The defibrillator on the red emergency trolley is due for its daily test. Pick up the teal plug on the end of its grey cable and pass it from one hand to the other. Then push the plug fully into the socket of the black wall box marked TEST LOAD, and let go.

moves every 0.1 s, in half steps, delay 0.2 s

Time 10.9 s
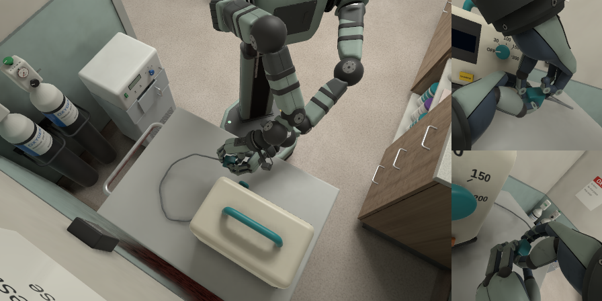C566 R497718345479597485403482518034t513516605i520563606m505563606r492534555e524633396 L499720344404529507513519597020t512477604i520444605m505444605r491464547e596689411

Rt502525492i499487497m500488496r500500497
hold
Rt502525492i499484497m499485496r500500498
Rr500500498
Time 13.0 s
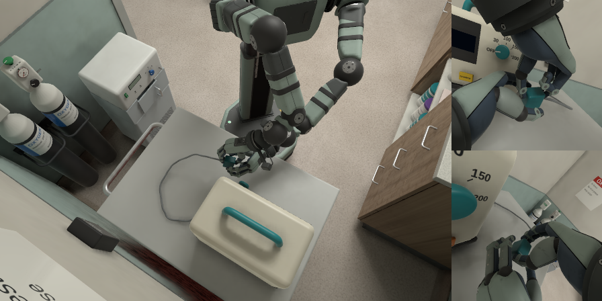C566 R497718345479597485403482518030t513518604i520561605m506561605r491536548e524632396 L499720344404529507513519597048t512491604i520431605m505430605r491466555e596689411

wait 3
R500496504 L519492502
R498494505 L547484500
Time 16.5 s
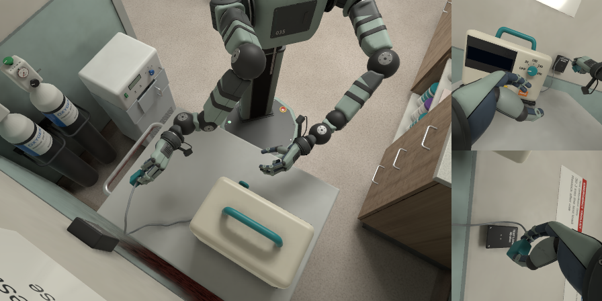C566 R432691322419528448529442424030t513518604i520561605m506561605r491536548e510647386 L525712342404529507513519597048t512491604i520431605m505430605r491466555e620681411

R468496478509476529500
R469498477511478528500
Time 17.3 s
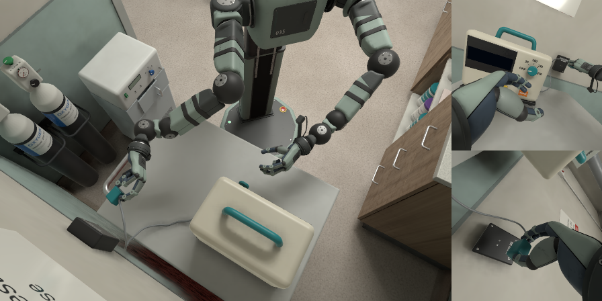C566 R420690310435506424573478435030t513518604i520561605m506561605r491537547e496670382 L525712342404529507513519597048t512491604i520431605m505430605r491466555e620681411

R491508476510480526500
R497512470507484521500
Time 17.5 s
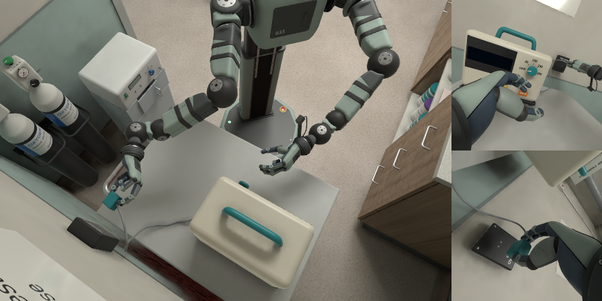C566 R418691307441503419580489441030t513518604i520561605m506561605r491537547e491675382 L525712342404529507513519597048t512491604i520431605m505430605r491466555e620681411

R502512475504490514500
hold
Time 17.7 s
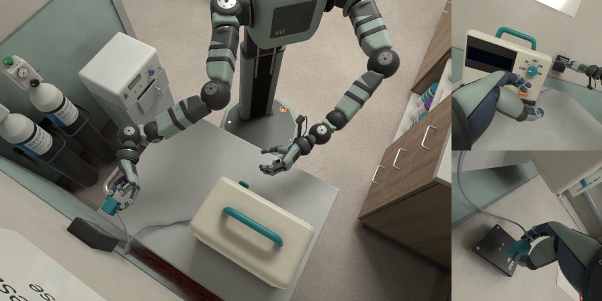C566 R417693303446501416584497446030t513518604i520561605m506561605r491537547e486679384 L525712342404529507513519597048t512491604i520431605m505430605r491466555e620681411

hold
hold
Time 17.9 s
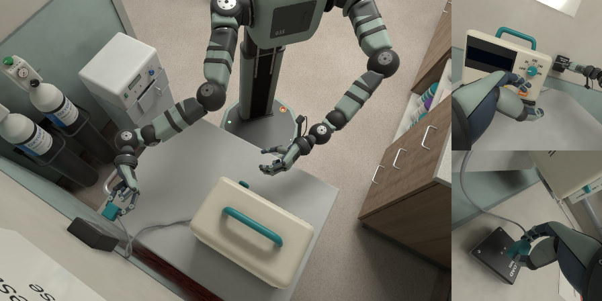C566 R417694301448500415585500448030t513518604i520561605m506561605r491537547e485681384 L525712342404529507513519597048t512491604i520431605m505430605r491466555e620681411

hold
R502498504
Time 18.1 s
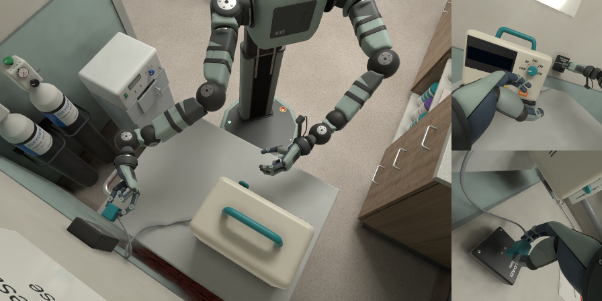C566 R418694301448500415585500448030t513518604i520561605m506561605r491537547e485680384 L525712342404529507513519597048t512491604i520431605m505430605r491466555e620681411

L500498504
hold
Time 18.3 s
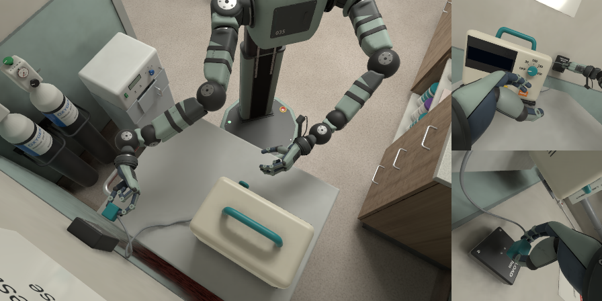C566 R418694301448500415585500448030t513518604i520561605m506561605r491537547e485680384 L525712342404529507513520597048t512491604i520431605m505430605r491466555e620681411

hold
hold
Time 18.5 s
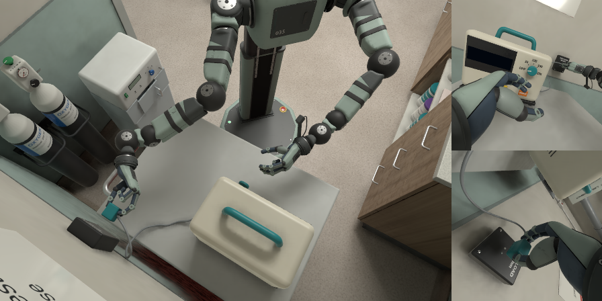C566 R418694301448500415585500448030t513518604i520561605m506561605r491537547e485680384 L525712343404529507513519597048t512491604i520431605m505430605r491466555e620681411

R494506492497496504500
R485514483494492507500
R481514482495494504500
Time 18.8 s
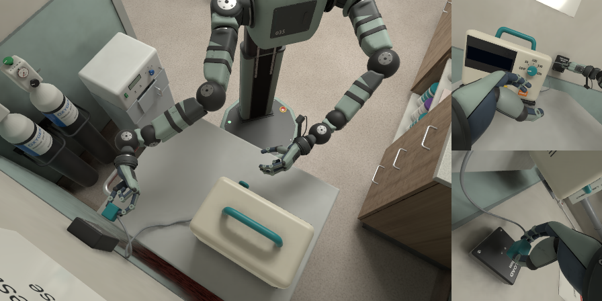C566 R418694301448500415585500448030t513518604i520561605m506561605r491537547e483681385 L525712343404529507513519597048t512491604i520431605m505430605r491466555e620681411

R487506486497496504500
R496500491
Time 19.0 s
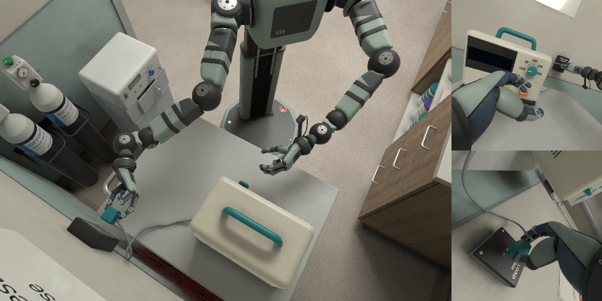C566 R415696298451497413587501451030t513518604i520561605m506561605r491537547e476683386 L525712342404529507513519597048t512491604i520431605m505430605r491466555e620681411

R499496494
R498496496
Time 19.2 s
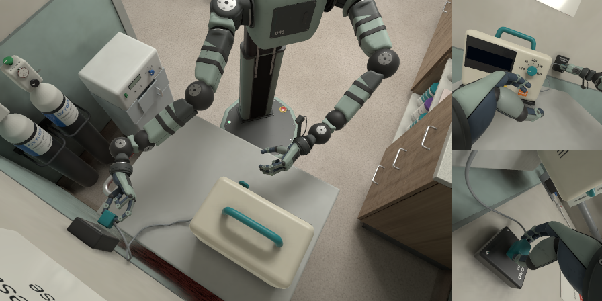C566 R414697296452496412588502452030t513518604i520561605m506561605r491537547e474684388 L525712342405529507513519597048t512491604i520431605m505430605r491466555e620681411

R498498496
R496498497
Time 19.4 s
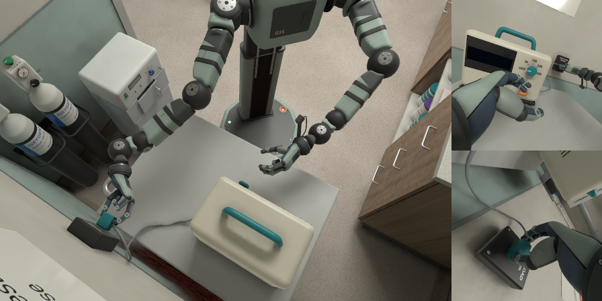C566 R414697295452496412588502452030t513518604i520561605m506561605r491537547e472684388 L525712343404529507513520597048t512491604i520431605m505430605r491466555e620681411

R496498495
R496498495
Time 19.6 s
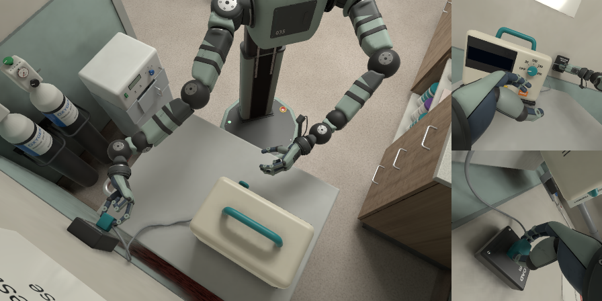C566 R413697295452496412588502452030t513518604i520561605m506561605r491537547e471684389 L525712343404529507513520597048t512491604i520431605m505430605r491466555e620681411

R496498495
L500502500
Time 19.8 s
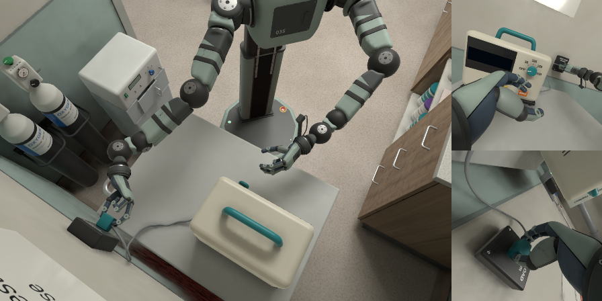C566 R413697295452496412588502452030t513518604i520561605m506561605r491537547e470684389 L525712343404529507513520597048t512491604i520431605m505430605r491466555e620681411

hold
Rt503531489i498483495m499484494
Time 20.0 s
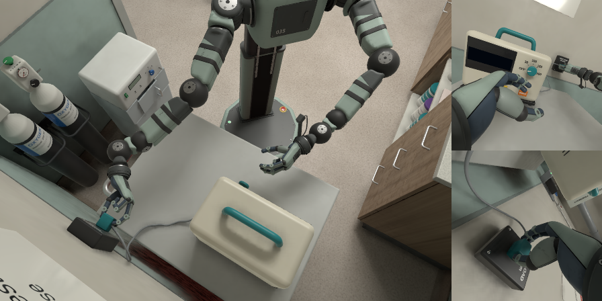C566 R413697295452496412588502452030t513518604i520561605m506561605r491537547e470684389 L525712343404529507513520597048t512491604i520431605m505430605r491466555e620681411

R491498491t505542479i497476491m498478490
R489498485t506544477i497475491m498477490
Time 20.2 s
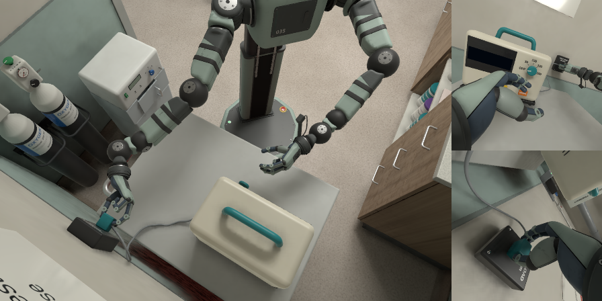C566 R413697295452496412588502452030t513518604i520561605m506561605r491537547e470684389 L525712343404529507513520597048t512491604i520431605m505430605r491466555e620681411

R485498483t506546474i498474490m500476489
R484498479t506546474i499473490m502476489
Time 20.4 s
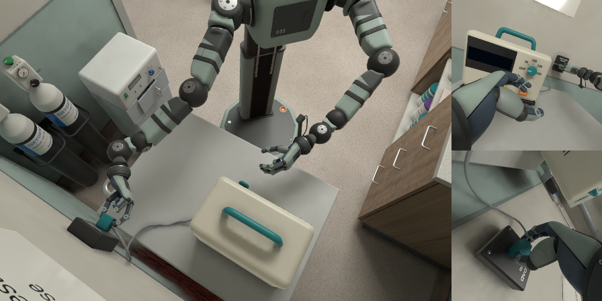C566 R413697294452496412588502452029t513519604i519561605m503560604r491537547e468684390 L525712343404529507513520597048t512491604i520431605m505430605r491466555e620681411

hold
Rt503545476i496474491m496476490
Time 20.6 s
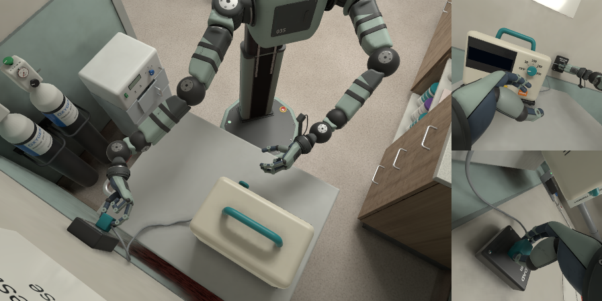C566 R413696294453495412588502452029t515519604i520561605m507560604r491537547e465684391 L526711344404529507513520597048t512491604i520431605m505430605r491466555e620681411

Rt502541480i496476492m496478492
Rt501538484i497478494m496480494
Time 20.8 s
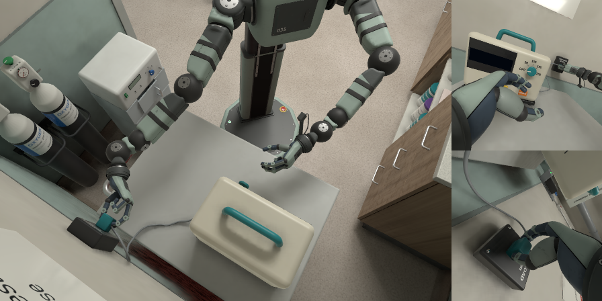C566 R413696294452495412588502452029t516519604i521561605m508560604r491537547e465684392 L526711344404528507513520597048t512491604i520431605m505430605r491466555e620681411

R483504483t501535486i498479494m497481494
R489498490t501526492i500486497m500488497r500499502
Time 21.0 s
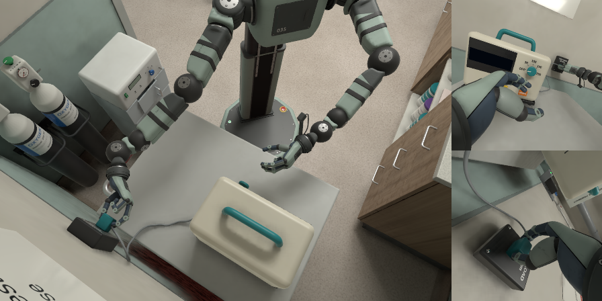C566 R413696294453496412588502452029t515519604i519561605m506560604r491537547e465684392 L526711344404528507513520597048t512491604i520431605m505430605r491466555e620681411

R496496495t499505499i500501500m500502500r500497505
R499496498t498490500i499510500m499511500r500499505
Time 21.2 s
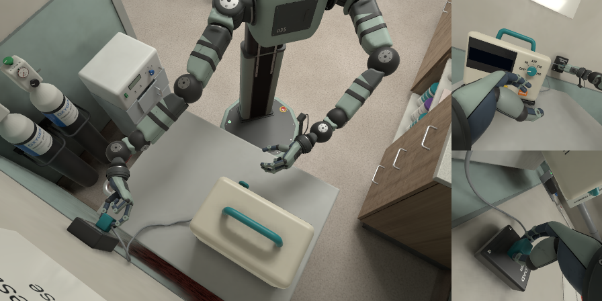C566 R413696294453496412588502453029t515519604i520561605m506560604r491537547e466684391 L526711344404528507513520597048t512491604i520431605m505430605r491466555e620681411

R500494500t498487500i500512500m499513501r500498506
R502492504t498487500i500510500m500514502r500499505
